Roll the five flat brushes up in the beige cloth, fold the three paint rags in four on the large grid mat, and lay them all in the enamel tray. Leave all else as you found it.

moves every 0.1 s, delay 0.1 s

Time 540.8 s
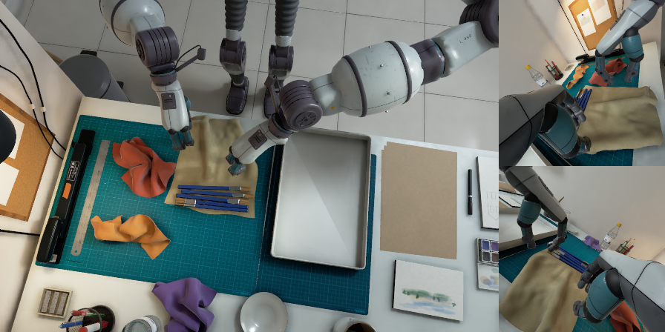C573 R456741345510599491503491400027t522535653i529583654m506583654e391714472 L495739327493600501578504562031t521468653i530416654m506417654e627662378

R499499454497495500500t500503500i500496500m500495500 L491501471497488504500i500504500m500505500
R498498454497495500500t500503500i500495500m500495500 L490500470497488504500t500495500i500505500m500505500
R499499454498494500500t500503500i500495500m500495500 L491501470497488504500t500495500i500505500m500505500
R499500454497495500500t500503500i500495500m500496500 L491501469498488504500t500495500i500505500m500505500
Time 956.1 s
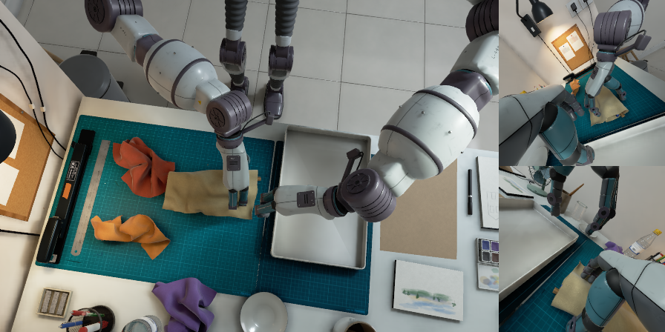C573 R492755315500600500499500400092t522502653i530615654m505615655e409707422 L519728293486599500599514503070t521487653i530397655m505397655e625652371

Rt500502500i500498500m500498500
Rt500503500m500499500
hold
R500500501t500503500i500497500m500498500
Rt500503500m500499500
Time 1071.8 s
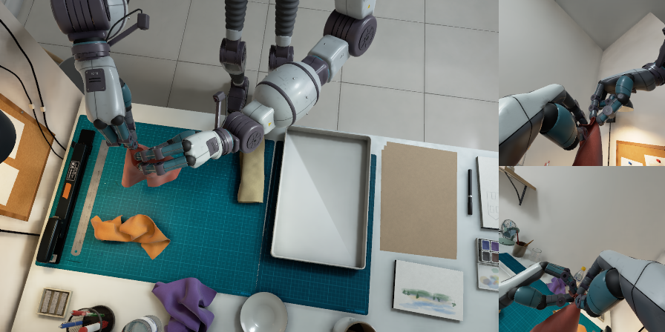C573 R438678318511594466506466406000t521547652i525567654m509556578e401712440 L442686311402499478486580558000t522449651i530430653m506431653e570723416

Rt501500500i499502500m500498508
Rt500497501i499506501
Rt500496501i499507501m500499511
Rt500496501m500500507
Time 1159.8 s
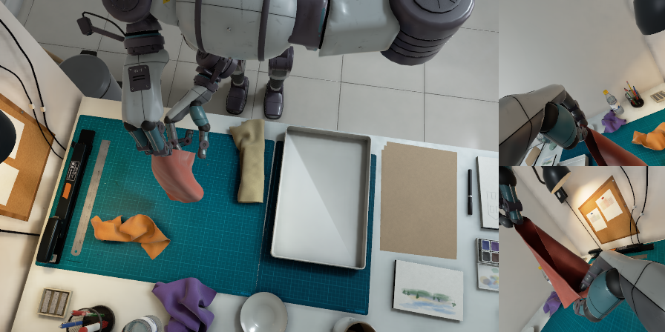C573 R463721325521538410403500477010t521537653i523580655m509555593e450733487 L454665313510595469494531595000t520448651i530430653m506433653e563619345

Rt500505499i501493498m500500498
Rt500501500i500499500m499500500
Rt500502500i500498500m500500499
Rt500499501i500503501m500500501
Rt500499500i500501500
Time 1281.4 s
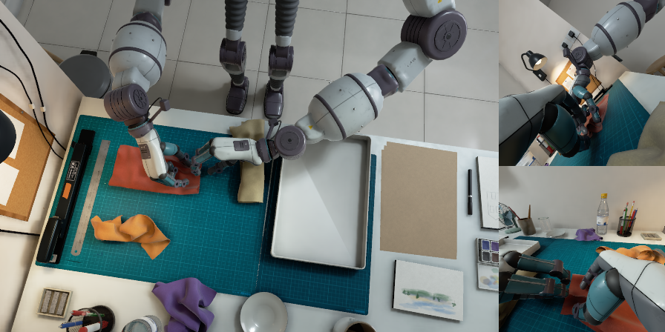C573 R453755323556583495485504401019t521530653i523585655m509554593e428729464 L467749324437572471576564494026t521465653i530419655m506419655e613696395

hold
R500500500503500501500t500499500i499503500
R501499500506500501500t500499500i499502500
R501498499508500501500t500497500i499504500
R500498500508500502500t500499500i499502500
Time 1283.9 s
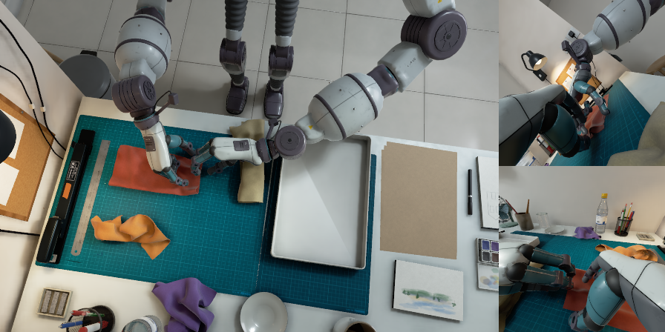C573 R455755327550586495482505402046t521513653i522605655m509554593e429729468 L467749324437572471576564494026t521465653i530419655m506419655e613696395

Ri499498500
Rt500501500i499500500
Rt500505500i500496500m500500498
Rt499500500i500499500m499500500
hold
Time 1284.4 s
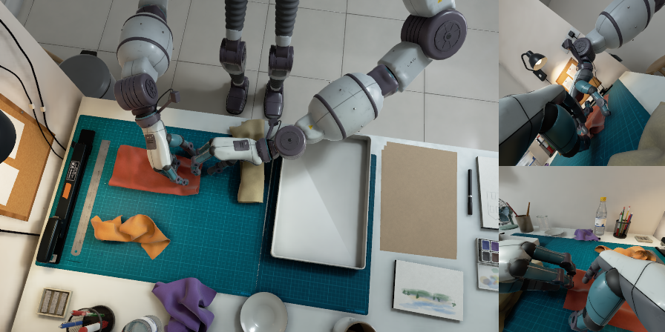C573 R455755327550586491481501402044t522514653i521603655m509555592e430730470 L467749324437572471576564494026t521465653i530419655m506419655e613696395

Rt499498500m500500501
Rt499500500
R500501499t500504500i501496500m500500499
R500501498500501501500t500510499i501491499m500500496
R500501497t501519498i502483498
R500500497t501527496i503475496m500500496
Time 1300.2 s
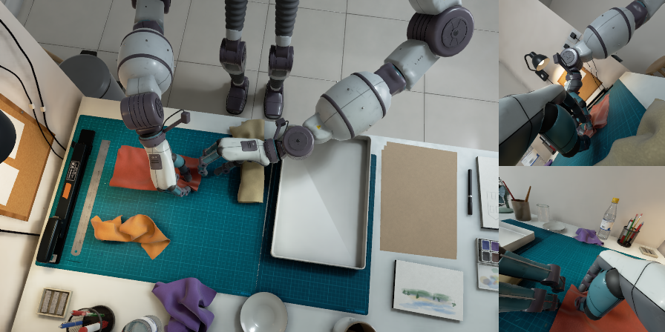C573 R455755315534594496486501401001t522543652i524576654m509555580e426727455 L472748324437572471576564494026t521465653i530419655m506419655e616694396

hold
Rt500501500i500499500m500500501
Ri500498500
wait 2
Rt499501500
hold
R500498500i500499500
R500496500t500501500i500498500
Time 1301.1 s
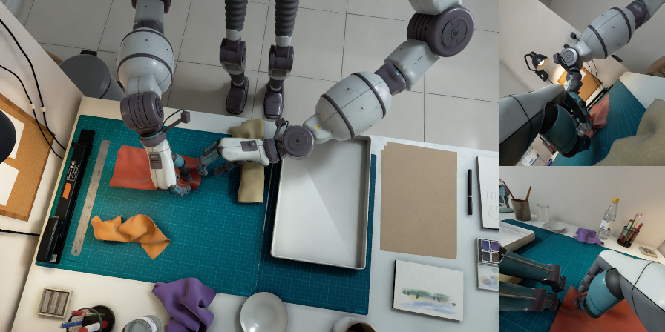C573 R455755315534594496486501401000t522545652i524574654m509554583e426727455 L472748324437572471576564494026t521465653i530419655m506419655e616694396

R500495500t500501500
R499494499
R499494499t500502500i500498500
R499494499
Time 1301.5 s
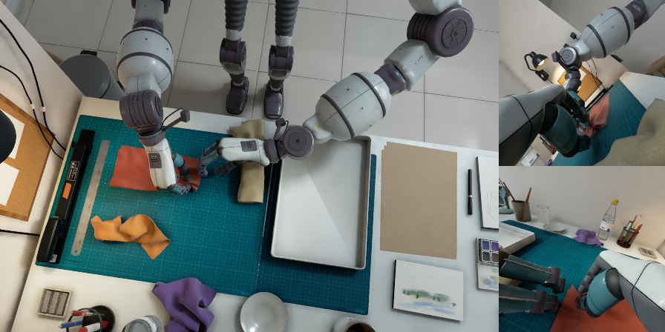C573 R455754315534594496486501401000t522546652i524572654m509554583e426727454 L472748324437572471576564494026t521465653i530419655m506419655e616694396

R499494500501500498500t500502499i500498499
R498492499501500497500t500503499i500497499m500500499
R497492499501500496500t500500501i500499501m500500509
R497492499502501496500
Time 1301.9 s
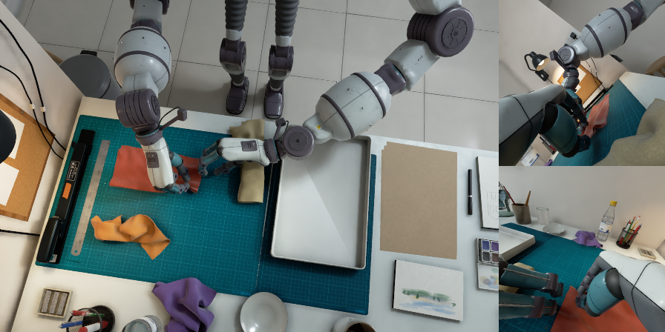C573 R454751315536593497486502401000t522549652i525569654m509555583e425726453 L472748324437572471576564494026t521465653i530419655m506419655e616694396

R497492500502501496500t499500501i500498501m500500508
R497491499502500495500t500503501i501495500
R497493500501500496500t500504500i501494499
Rt500504500i501494499
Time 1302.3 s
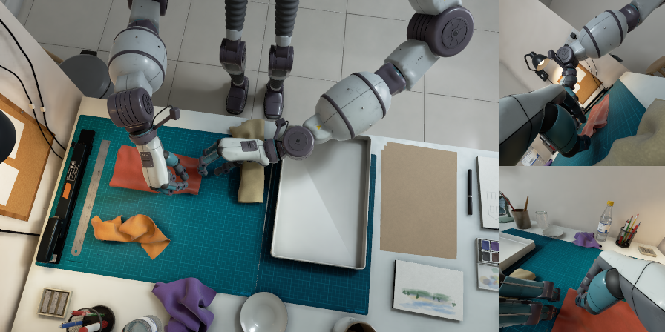C573 R453747315542591499486506401000t521549653i525568655m509554593e425725452 L472748324437572471576564494026t521465653i530419655m506419655e616694396

Rt500506500i501494499
Rt500504499i500497499
Rm500500499
Rt500502498
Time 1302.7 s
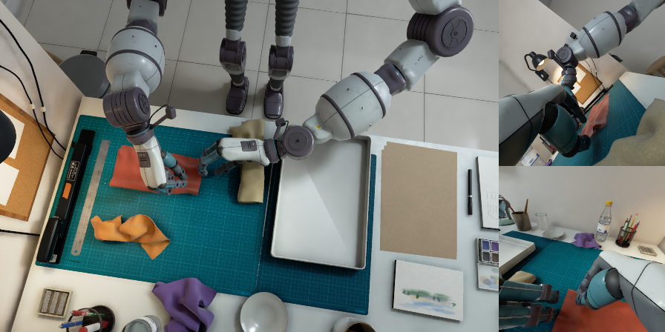C573 R453746315543590499485506401000t521550655i525566656m509554593e424725451 L472748324437572471576564494026t521465653i530419655m506419655e616694396

Rt501504499i501495499
Rt501505499m500500498
Rm500500497
Rt500502499i500497499
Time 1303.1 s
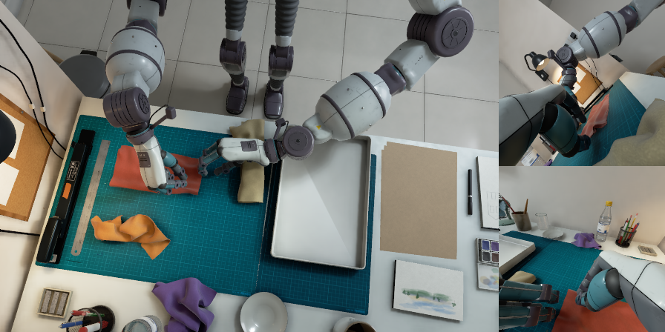C573 R453746315543590499485506401000t521550654i525566656m509554592e424725451 L472748324437572471576564494026t521465653i530419655m506419655e616694396

Rt500501499i500499500m500500501
Rt500502499i500498500
Rt501503499i501497499
Rt501504499i501496499
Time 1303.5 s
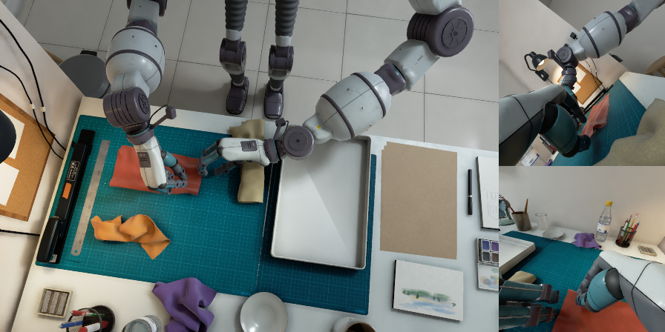C573 R453746315543590499485506401000t521549654i525567656m509554591e424725451 L472748324437572471576564494026t521465653i530419655m506419655e616694396

Rt501505499i501496499m500500498
Rm500500497
Rt500503499i500497499
Rm500500499
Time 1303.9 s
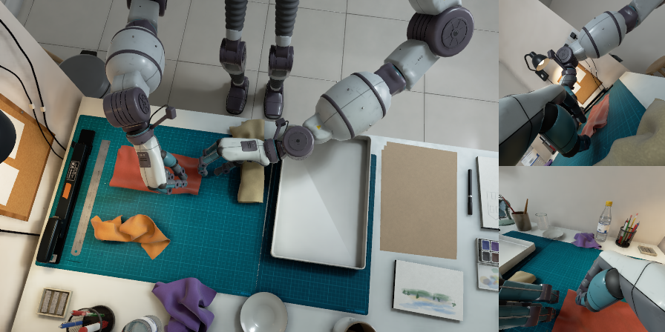C573 R453746315543590499485506401000t521550654i525566656m509554590e424725451 L472748324437572471576564494026t521465653i530419655m506419655e616694396

Rm500500501
Rm500500501
Rt501504499i501496499m500500499
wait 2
Rt500503499i500497499
hold
Rm500500501
Ri501497499m500500501
Rm500500499
Rt501504498
Rt501503498i501498499
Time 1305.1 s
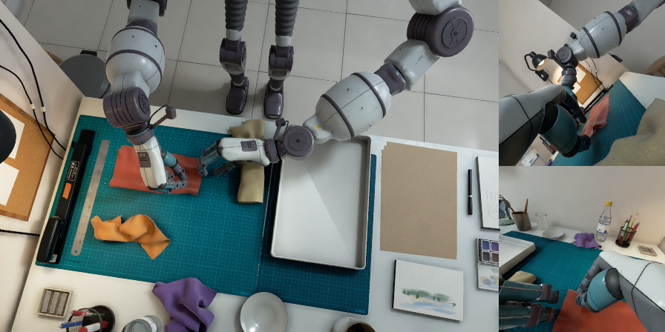C573 R453746315543590499485506401000t521550653i525566655m509554588e424725451 L472748324437572471576564494026t521465653i530419655m506419655e616694396

Rt500493501i499510502m500499507
Rt500475504i499534504m498506534
Rt499452503i500546502m497535559
Rt501447498i504545497m499563555
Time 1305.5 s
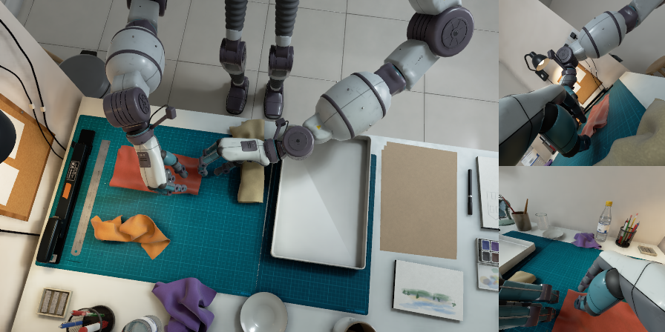C573 R453746315543590499485506401003t521542654i525579658m507553599e424725451 L472748324437572471576564494026t521465653i530419655m506419655e616694396

Rt501465496i503532494m500567532
Rt501478495i503518496m499543509
Rt500490497i503513496m499520500
Ri502507498
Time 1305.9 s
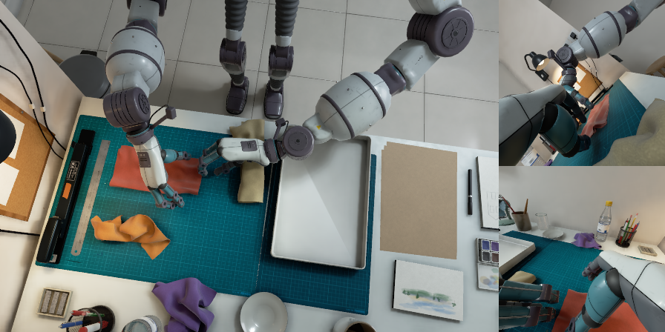C573 R453746315543590499485506401116t522489653i528626655m507625655e424725451 L472748324437572471576564494026t521465653i530419655m506419655e616694396

hold
hold
R501500499500500502500t500504501i500496501m500497500
R501501499500499505500t500507502i500498501m500498500
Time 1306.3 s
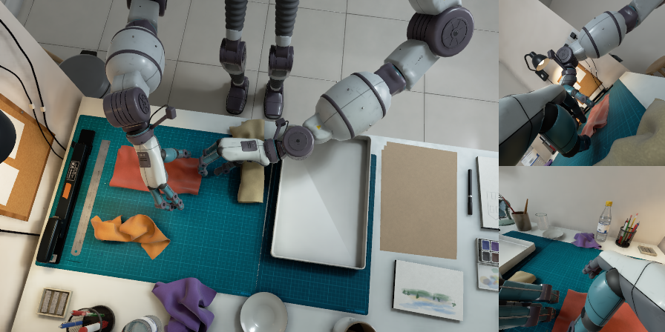C573 R453746315543590499485506401119t522486651i530630653m506630654e424725451 L472748324437572471576564494026t521465653i530419655m506419655e616694396

R502501499500499506500i500496501m500495500
R502501499500499507500t500506501i500494500m500494500
R502500498499499506500t500505500
R502500498499499506500t500505500i500495500m500494500
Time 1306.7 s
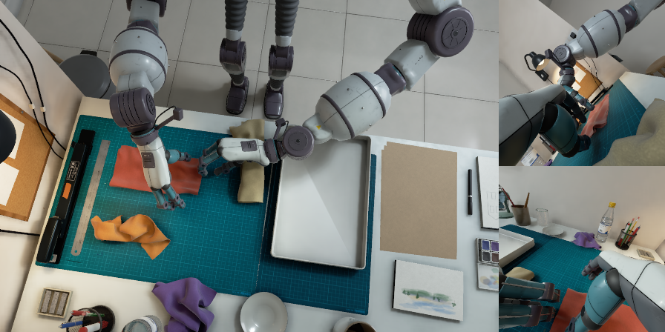C573 R453747314535594499486504401108t522494653i530623655m506623654e424725450 L472748324437572471576564494026t521465653i530419655m506419655e616694396

R502501498500499506500t500505500i500495500m500494500
R502501498500499507500t500505500i500494500m500494500
R501501498500500507500t500505500i500495500m500494500
R502502499500500506500t500505500i500495500m500495500
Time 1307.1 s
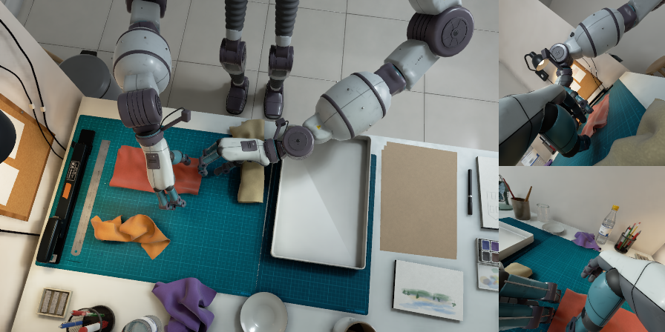C573 R453747313527596499487503401097t522499653i530617655m506617654e424725449 L472748324437572471576564494026t521465653i530419655m506419655e616694396

R502501499499499506500t500505500i500494500m500495500
R502501499499499506500t500505500m500495500
R502501499500499506500t500505500i500495500m500495500
R502502498500499506500t500504500i500494500m500495500
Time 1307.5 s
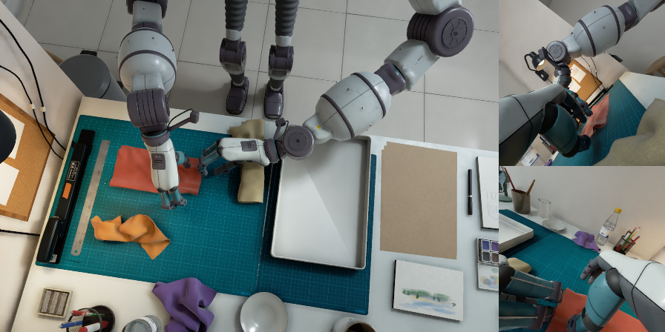C573 R454748313518598499488501401083t522506653i530610654m506610654e424724448 L472748324437572471576564494026t521465653i530419655m506419655e616694396

R502502498500499507500t500504500m500495500
R502502499500499507500t500504500i500495500m500495500
R502501499500499506500t500504500i500495500m500495500
R502501498499499506500t500505500i500495500m500495500
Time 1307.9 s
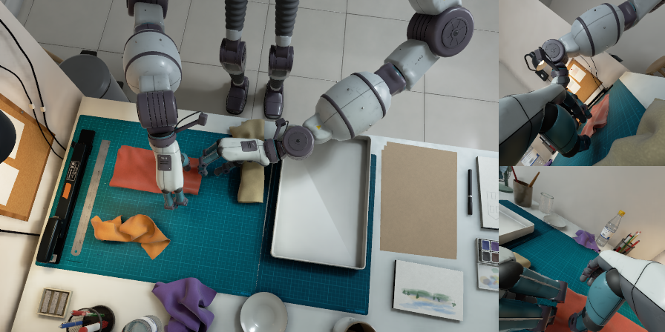C573 R454748312509600499489500401072t522511653i530603654m506604654e424724447 L472748324437572471576564494026t521465653i530419655m506419655e616694396

R502501498499499506500t500504500i500495500m500495500
R502502499500500506500t500504500i500495500m500495500
R501504499500500504500t500504500m500495500
R502506500t500504500
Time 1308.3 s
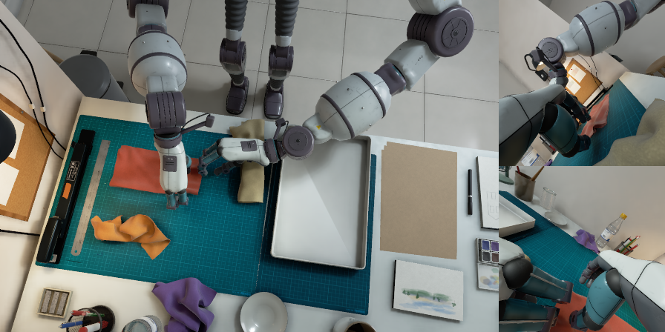C573 R454749312500600498490498401061t522516653i529597654m506598654e425724445 L472748324437572471576564494026t521465653i530419655m506419655e616694396

R501507500t500504500
R501508500t500502500i500498500
R501508500t500507500i500494500m500497500
R501508500t499500500i501500500m499500500
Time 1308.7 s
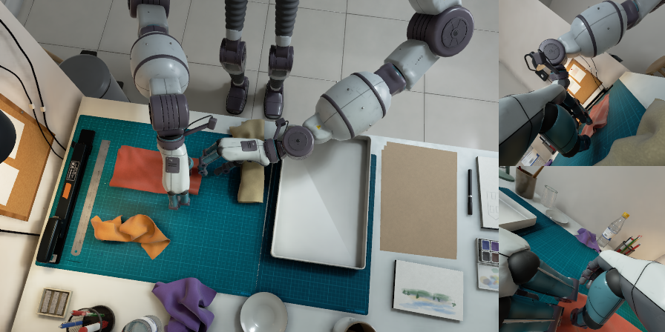C573 R455752312500600498490498401055t522519653i529595654m506595654e426724446 L472748324437572471576564494026t521465653i530419655m506419655e616694396

R501507500t499500500m500501500
R501507500t500498500i500503500
hold
hold
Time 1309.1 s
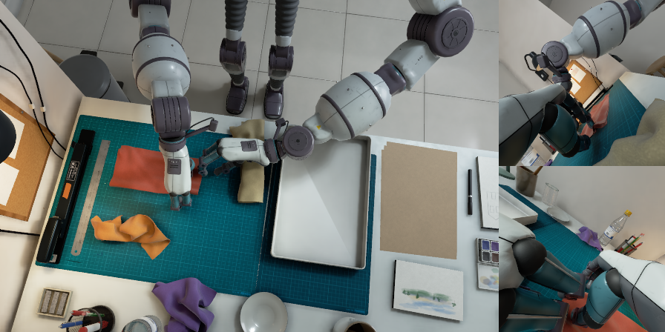C573 R455755312500600498490498401054t521521653i530595655m506595654e426724447 L472748324437572471576564494026t521465653i530419655m506419655e616694396

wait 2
Rt501502500i500499500m500499500
R500501501
R500501502t501505500i500497500
R500501503t500503500m500498500
R500501503t500504500i500495500m500495500
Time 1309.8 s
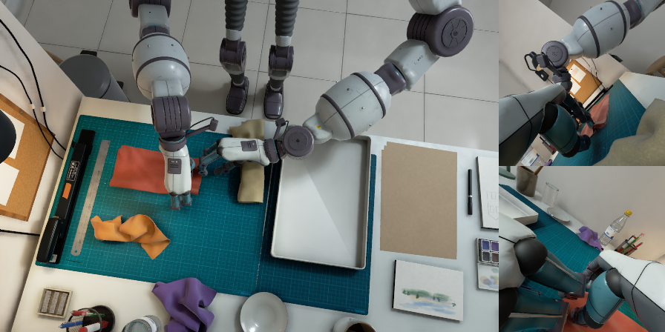C573 R455755312500600498490498400051t521523653i530594654m506594654e426725447 L472748324437572471576564494026t521465653i530419655m506419655e616694396

R500501502t500504500i500495500
R500501502t501504500i500495500m500495500
R500501502i500495500m500496500
R500501503t501504500i500496500m500496500
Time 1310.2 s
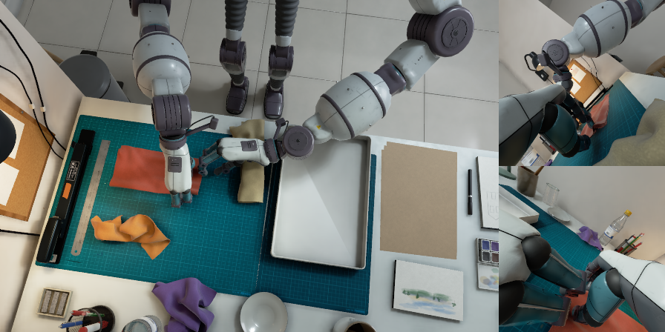C573 R456755313500600498490498400043t521526653i530589654m506590654e426725448 L472748324437572471576564494026t521465653i530419655m506419655e616694396

Rt500504500i500495500m500496500
R500501503t500504500m500496500
Rt500504500i500496500m500496500
R500501502t500504500i500497500m500496500
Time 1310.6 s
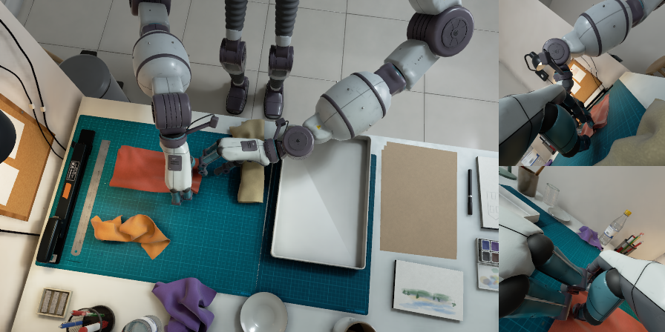C573 R456755314500600498490498401034t521530653i530583655m506585654e426725449 L472748324437572471576564494026t521465653i530419655m506419655e616694396

R500501502t500504500i500496500m500496500
R500501503t500505500m500496500
Ri500496500m500496500
R500501502t500504500i500496500m500496500
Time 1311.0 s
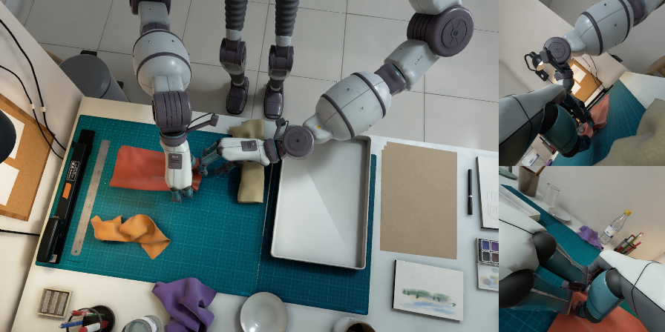C573 R456755315500600498490498401023t521535653i530578655m506579654e426725450 L472748324437572471576564494026t521465653i530419655m506419655e616694396

R500501502t500505500i500496500m500495500
R501501502t500505500i500496500
R501501502t500505500i500496500m500495500
R500501502t500505500i500496500
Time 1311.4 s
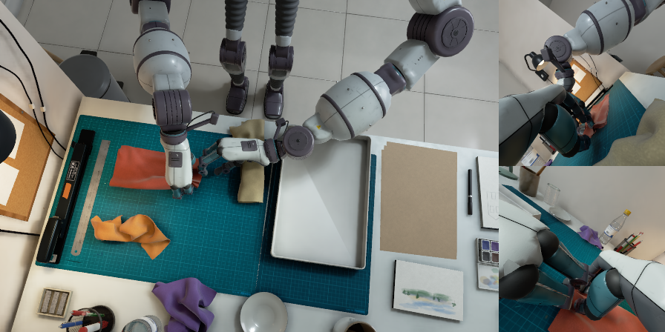C573 R456755316500600498490498401014t521539653i530574655m506574654e426725451 L472748324437572471576564494026t521465653i530419655m506419655e616694396

R500501502t501501500i500499500m499500500
Rt501505499i500496499m500499500
Rt501506499i500496499m500498500
Rt501505499
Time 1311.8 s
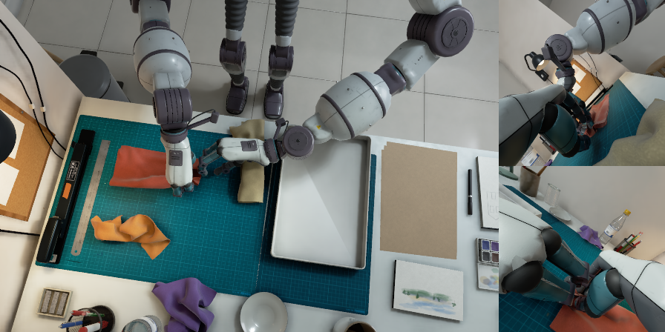C573 R456755317500600498490498401008t521543653i530571655m506572654e426726451 L472748324437572471576564494026t521465653i530419655m506419655e616694396

hold
Rt500503499i500498499m500499499
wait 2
Ri500498500m500499500
hold
R500500501
hold
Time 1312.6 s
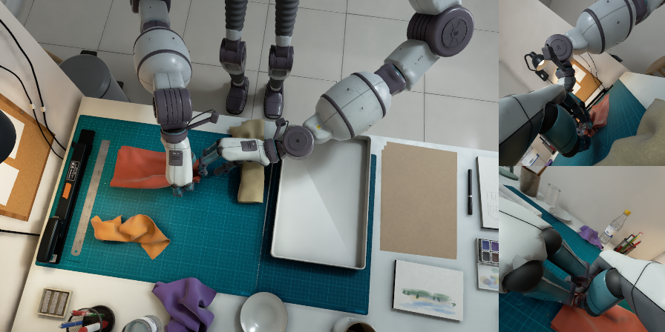C573 R456755317500600498490498401001t521546653i530568654m506569654e426726451 L472748324437572471576564494026t521465653i530419655m506419655e616694396

R500501500
hold
R500500500
R499498500500500498500i500498499
R499495499500500496500
R498494499501500495500
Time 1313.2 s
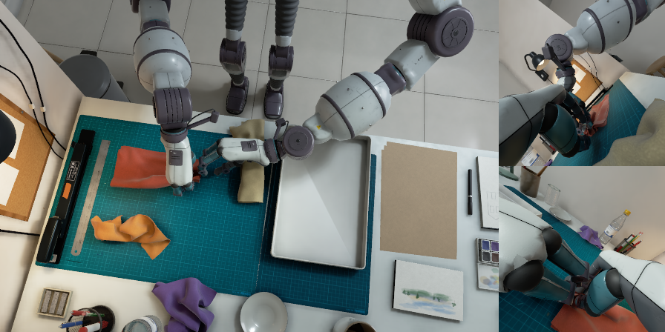C573 R456755317501600498490498401001t521546653i530567654m506569654e425726452 L472748324437572471576564494026t521465653i530419655m506419655e616694396

R498493499501500495500
R498494499500500495500
R498493499500500495500
R497493498501500493500
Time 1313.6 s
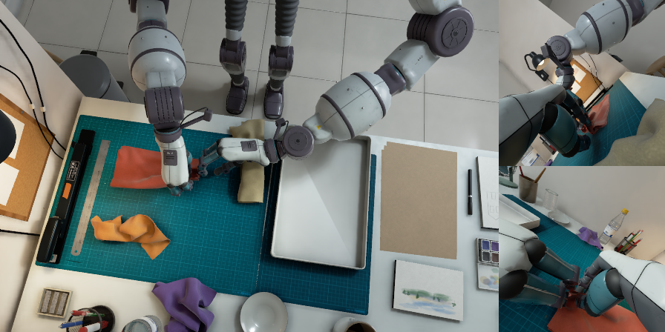C573 R455752317508600499490499401001t521547653i530567654m506569654e425725451 L472748324437572471576564494026t521465653i530419655m506419655e616694396

R496493497503501492500
R496494497503501491500
R496493496503501491500
R495494497503501491500
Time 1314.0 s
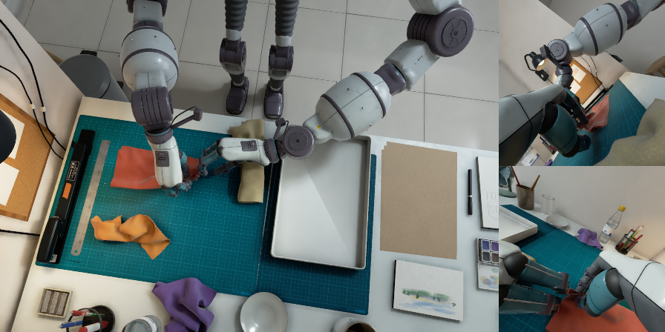C573 R455750316517599501489503401001t521547653i530567654m506569654e424725449 L472748324437572471576564494026t521465653i530419655m506419655e616694396

R495493497503501491500
R496494497503501491500
R496493496503501491500
R496493496503501491500
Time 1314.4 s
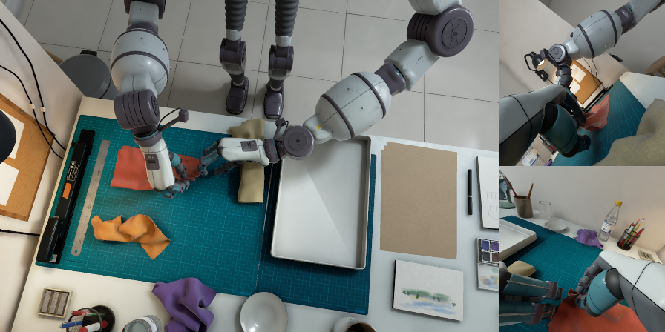C573 R453746315531595505489509401001t521547653i530567654m506569654e423724447 L472748324437572471576564494026t521465653i530419655m506419655e616694396

R495494497503501491500
R497496498502501494500
hold
hold
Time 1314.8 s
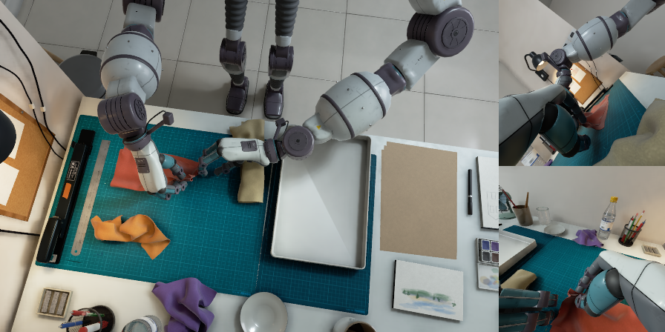C573 R452744314541591508489514402001t521547653i530567654m506569654e423723444 L472748324437572471576564494026t521465653i530419655m506419655e616694396

hold
hold
R500502499502500500500 L500500497500503500500t500501500
R499503497504500500500 L499501495501507500500i500499500m500499500
R499503495505500499500 L499501493501509500500
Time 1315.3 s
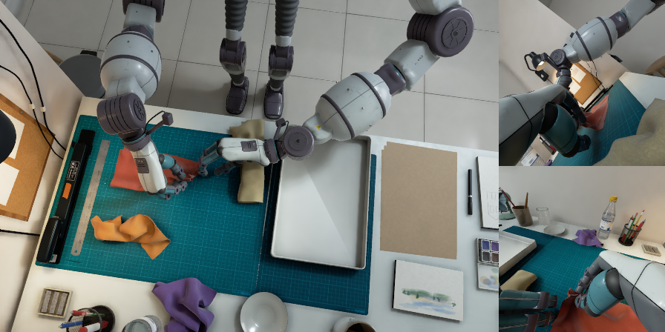C573 R452744314542590509489515402001t521547653i530567654m506569654e423723444 L472748323437572471576564493026t521465653i530419655m506419655e616694396

R499503494505500499500 L499502493501509500500t500501500i500498500m500498500
R499504496505500500500 L499501493501509499500t500501500
R499502496504500500500 L499500494501509499500t500502500
R499502496504500500500 L499500493501508500500i500499500
